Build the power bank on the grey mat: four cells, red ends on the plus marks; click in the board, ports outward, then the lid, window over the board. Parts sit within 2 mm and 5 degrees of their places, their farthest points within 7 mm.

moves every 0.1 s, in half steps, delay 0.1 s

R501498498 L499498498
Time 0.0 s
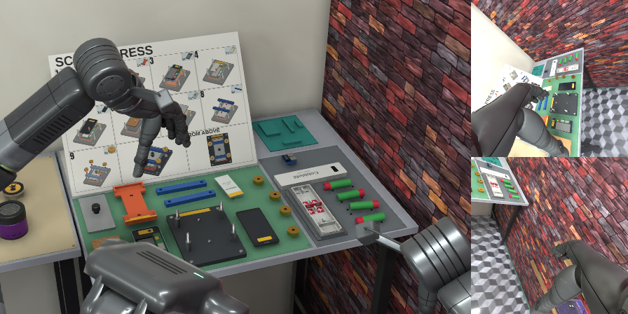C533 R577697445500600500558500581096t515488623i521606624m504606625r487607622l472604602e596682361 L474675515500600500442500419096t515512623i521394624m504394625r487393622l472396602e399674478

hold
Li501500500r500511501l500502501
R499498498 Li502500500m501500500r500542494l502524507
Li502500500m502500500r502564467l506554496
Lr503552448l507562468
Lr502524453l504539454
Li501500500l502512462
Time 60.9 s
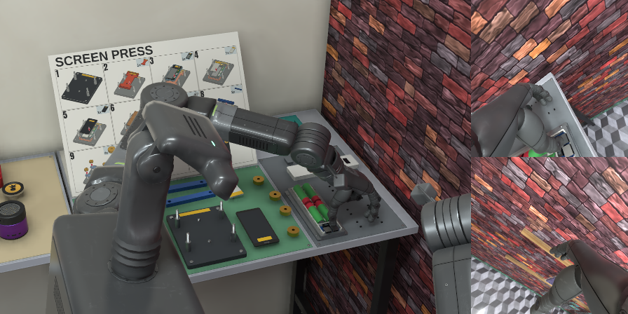C533 R597697448500600500594500534096t515488623i521606624m504606625r487607622l472604602e565682369 L568750570499600499406499467069t513495623i524411625m506411625r490460566l478461560e469692581

Lt504502501
L489536503t505501501
hold
Lt506501501
L489532503
L489524503t507501502
L489508503504498495500e487498502
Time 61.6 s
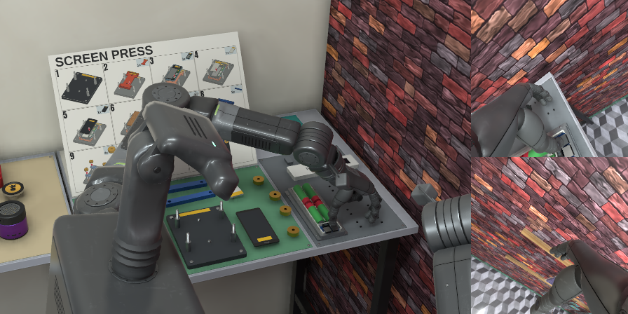C533 R597697448500600500594500534096t515488623i521606624m504606625r487607622l472604602e565682369 L569750570498600499405497468070t513496624i524411625m506411625r490460566l478461560e470692581

L491484504t507501501e487492502
L490464512504488495500e485486502
L492450529502476494500t502501499
L488454549501458496500t497500499
L485476575501438498500t496500499
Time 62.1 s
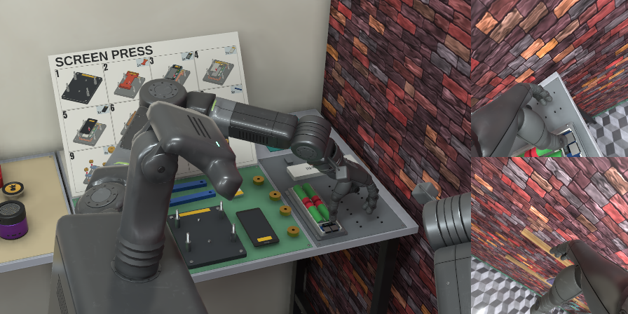C533 R597697449500600500594500534096t515488623i521606624m504606625r487607622l472604602e565682369 L567744575499600500409499458070t520496625i524411625m506411625r490460566l478461560e467690581

L485492589500424500500t496500500
L485498598500420500500e529494494
L484498599502418501500e534490491
L484496601502418501500e545492488
L484498601502416501500e552496484
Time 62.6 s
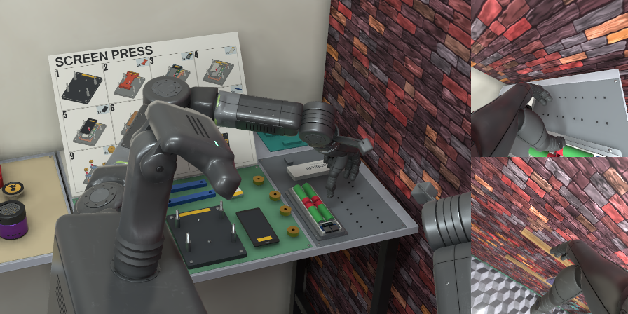C533 R597697449500600500594500534096t515488623i521606624m504606625r487607622l472604602e565682369 L563742598500600499454499411070t515496625i524411625m506411625r490460566l478461560e473688580

L482498599502416501500e564498479
L483500597502418501500
L485506589502424501500
L488518571502440501500
L490528549502458501500
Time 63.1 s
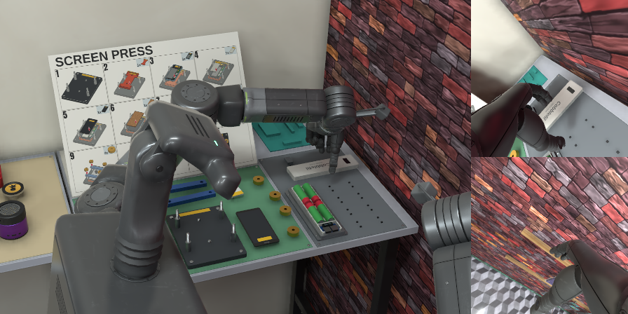C533 R597697449500600500594500534096t515488623i521606624m504606625r487607622l472604602e565682369 L560743622500600500520500402070t515496625i524411625m506411625r490460566l478461560e490690574

L494530527500476500500
L497522510
L500510500
L499502498502500501500
hold
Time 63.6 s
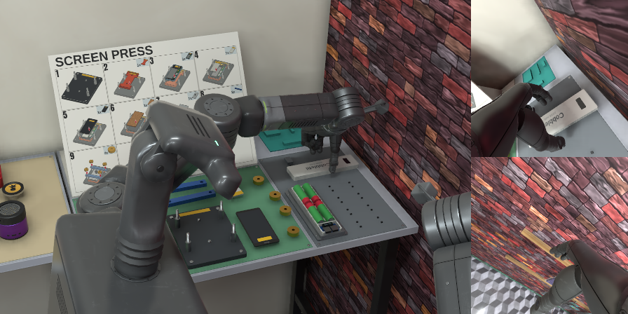C533 R597697449500600500594500534096t515488623i521606624m504606625r487607622l472604602e565682369 L559749627500600500534499406070t515496625i524411625m506411625r490460566l478461560e495693571

hold
L499502498t500499500i500505501m500503500
L499508498t500497500i500507501m500505500
L499516498i500506500m500505500
L498520499t500497500i500504500m500505500
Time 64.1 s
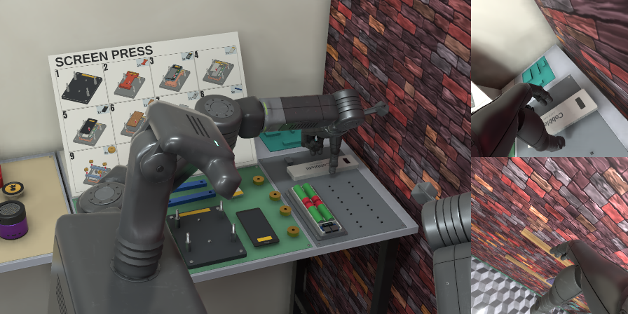C533 R597697449500600500594500534096t515488623i521606624m504606625r487607622l472604602e565682369 L559750627500600500535500406065t515495625i524416626m506414625r490460566l478461560e495694571

L498514499t500497500i500505500m500505500
L499506498t500497500i500505500m500505500
Lt500497500i500505500m500505500
L499498498t500497500i500505500m500505500
Lt500496500i500505500m500505500
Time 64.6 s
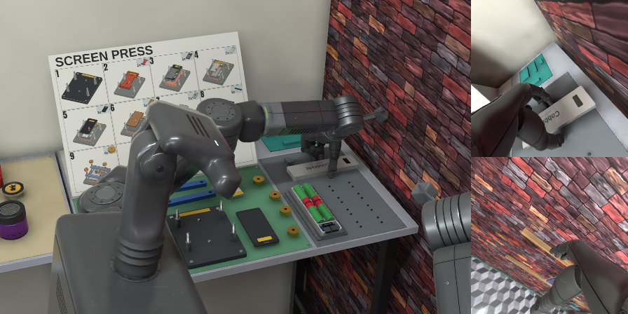C533 R597697449500600500594500534096t515488623i521606624m504606625r487607622l472604602e565682369 L559753627500600500534500406053t515491625i524423625m506422625r490460566l478461560e495696571

Lt500496500i500505500m500505500
Lt500496500i500506500m500505500
Lt500495500i500505500m500505500
Lt500500499i500501500m500505500
Lt500498500i500502500m500501500
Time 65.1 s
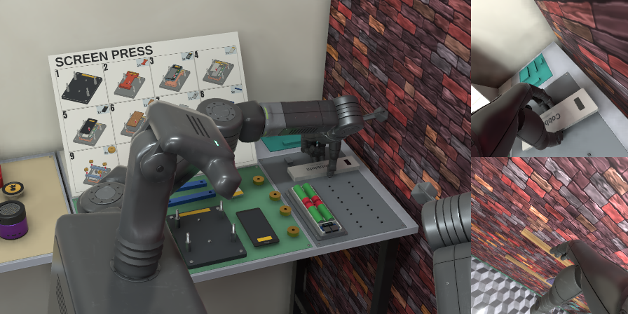C533 R597697449500600500594500534096t515488623i521606624m504606625r487607622l472604602e565682369 L559753627500600500534500406043t515487625i524429626m506428626r490460566l478461560e495696571

Lt500489499i499506499m500503499r500500499l501500499
L499496498t501479497i499510497m500507497r500500497l501500497
L499490498t502474495i499512497m500510496
L499482498r500500497
L497466495500502500500t502475495i498514497m499512496r500500497l501500497
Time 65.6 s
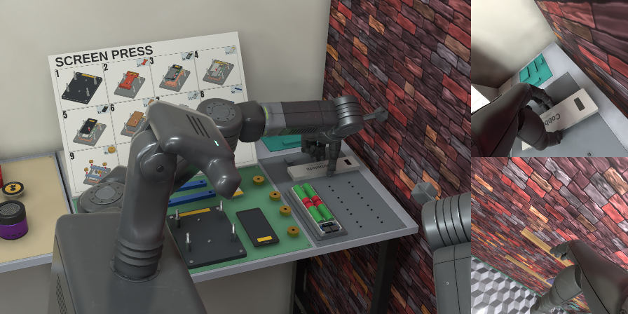C533 R597697449500600500594500534096t515488623i521606624m504606625r487607622l472604602e565682369 L559753627500600500534500406041t515485624i524430625m507429625r490460563l479461557e495695571

L496452493500506500500
L495448482500518500500r500500497
L492456469500530500500r500500497l500500498e450466523
L489472451500548500500
L486486438500562500500
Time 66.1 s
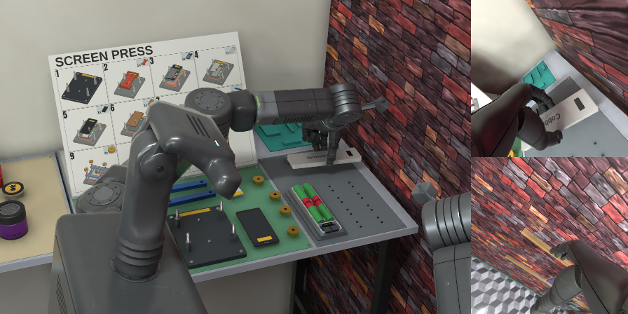C533 R597697449500600500594500534096t515488623i521606624m504606625r487607622l472604602e565682369 L559743623500600500520500402040t515486624i524430626m506430625r490460559l479461554e485688576

L484496431500570500500r500499498l500499498
L485496427498574499500
L486498425498576499500
L486496425498576499500r499499499l500499499
L486496425500574500500e431504509
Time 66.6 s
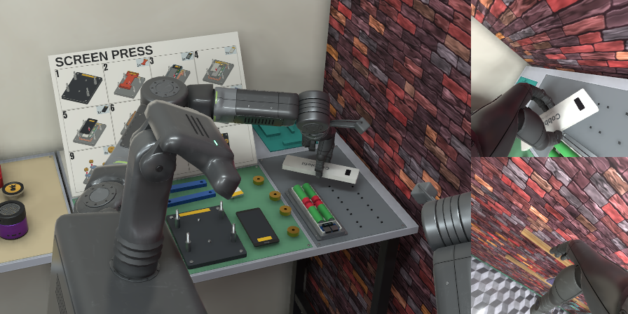C533 R597697449500600500594500534096t515488623i521606624m504606625r487607622l472604602e565682369 L555742606500600500460500408040t515486624i524430626m506430625r491459557l479460551e463690582

L485496427500574500500
L486500425498574499500r500498499l500499500
L487502430498572499500
L488508440498562499500
L491514452500550500500
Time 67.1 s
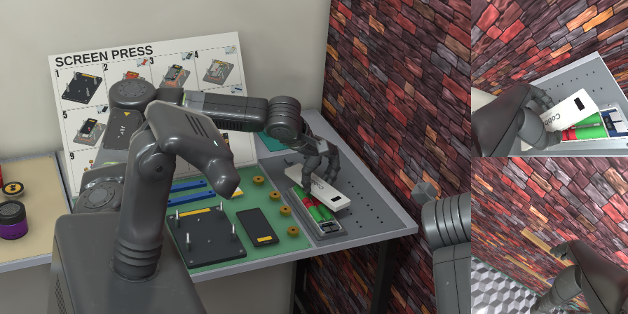C533 R597697449500600500594500534096t515488623i521606624m504606625r487607622l472604602e565682369 L552743589500600500414500449040t515486624i524430626m506430625r490457556l478458551e450692583

L494512469500532500500
L497508482500516500500
L498500493498506499500
hold
hold
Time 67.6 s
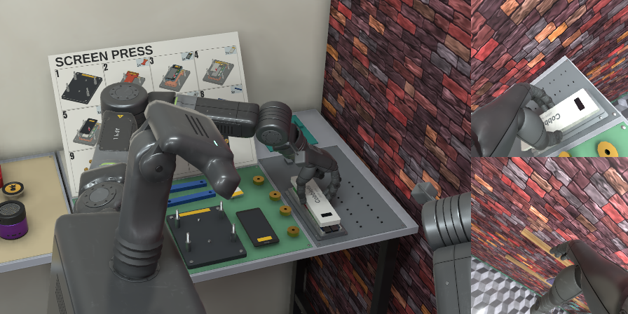C533 R597697449500600500594500534096t515488623i521606624m504606625r487607622l472604602e565682369 L551745584500600500405500467040t515486624i524430626m506430625r490457556l478458551e449694583

L499498498
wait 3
L502498499500498500500
L504498499498496499500
L504498499
L502496499498498499500
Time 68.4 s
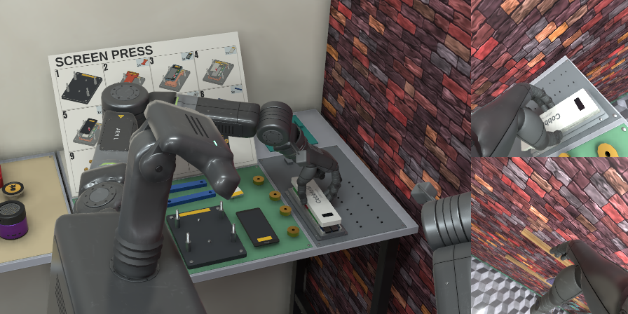C533 R597697449500600500594500534096t515488623i521606624m504606625r487607622l472604602e565682369 L551746584501600499406500466040t515486624i524430626m506430625r490457556l478458551e449693583

hold
L499498498
L499504498
L499508498
L499510498
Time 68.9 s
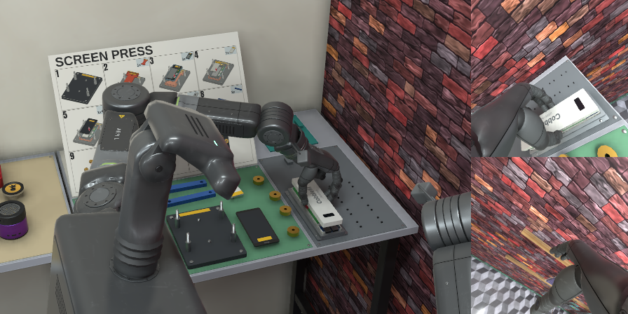C533 R597697449500600500594500534096t515488623i521606624m504606625r487607622l472604602e565682369 L552747584501600498406500465040t515486624i524430626m506430625r490457556l478458551e450694583

L499510498
L499510498
hold
L498502499
hold
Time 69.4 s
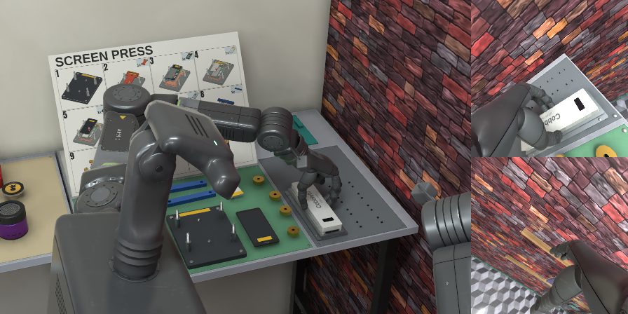C533 R597697449500600500594500534096t515488623i521606624m504606625r487607622l472604602e565682369 L552749584501600498406500465040t515486624i524430626m506430625r490457556l478458551e450694583

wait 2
L501498498
Lt501481497i499511497m500508498
L499500498t500494499i500504499m500503499
Lt500501500i500499500m500499500
L499498498t500501500i500498500m500499500
L499492498t500501500i500498500m500498500
L499482498t500502500i500498500m500498500
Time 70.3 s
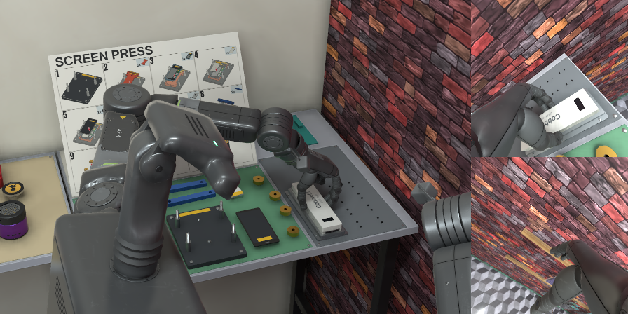C533 R597697449500600500594500534096t515488623i521606624m504606625r487607622l472604602e565682369 L552749584501600498406500465045t515488624i524428626m506428625r490457556l478458551e450694583

L501472498t500505500i500493500m500492500r500501501l500501501
L504472499t500509500i500486500m500487500r500501502l500500503
L510480503t500509500i500485500m500486500r500502506l500501504
L519490505t500504500r500501504l501503504
L530494511502500501500t500499500l501502505e534486499
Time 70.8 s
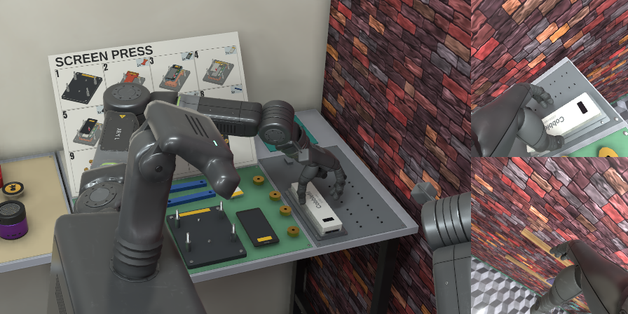C533 R597697449500600500594500534096t515488623i521606624m504606625r487607622l472604602e565682369 L553745584501600498406500465068t515497624i524414626m506414625r490459560l478459554e451693583

L537496510r500502503l500500503
L534496512504500501500r500502503l500500503
L525498507r500501503
L515498504r500500502
L506496500l501500501
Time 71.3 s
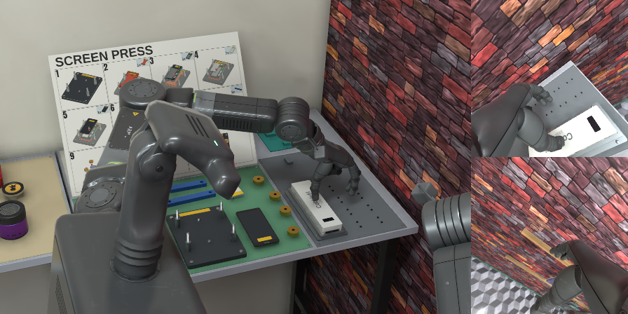C533 R597697449500600500594500534096t515488623i521606624m504606625r487607622l472604602e565682369 L561745587500600500406500465068t515495624i524411626m506412625r490461564l478461559e459691583

Lr500499501
Lr500499501
Lr500499501
hold
L500500500
L498506499
L499518498
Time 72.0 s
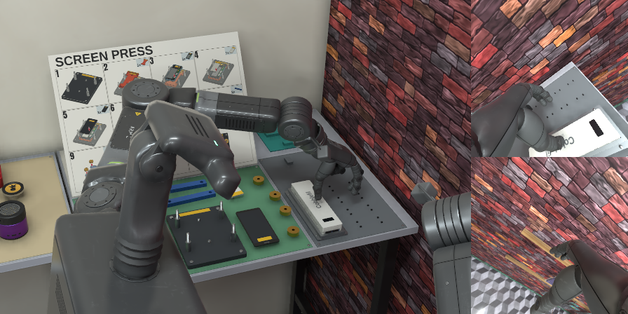C533 R597697449500600500594500534096t515488623i521606624m504606625r487607622l472604602e565682369 L561745588500600500406500465068t515495624i524411626m506412625r490460566l479461560e460691583

L499532498
L499536498
L496538499
L494540500t502497501
Lt504497501
